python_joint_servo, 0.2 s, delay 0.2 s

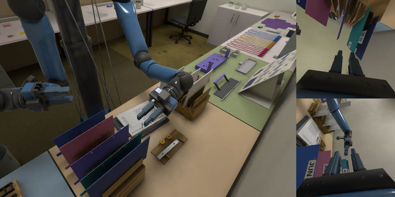R joints 52 -3 127 101 -106 35, 385 -266 270, 54 84 0, 0 0 100, 32. L joints -13 37 72 74 -80 -56, 634 -126 248, 4 -98 -20, 98 7 -19, 21. Torso joints 675. Base. Camera 869 -364 656, -50 53 -68, 70 72 5
right.servo_j([0.912, -0.058, 2.221, 1.761, -1.851, 0.616])
right.gripper.move(0.032)
left.servo_j([-0.222, 0.647, 1.264, 1.294, -1.399, -0.984])
left.gripper.move(0.021)
torso.move(0.675)
base.move(0.000, 0.000, 0.000)

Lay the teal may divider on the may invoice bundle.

right.servo_j([0.912, -0.059, 2.222, 1.762, -1.852, 0.616])
left.servo_j([-0.213, 0.758, 1.062, 1.263, -1.428, -1.210])
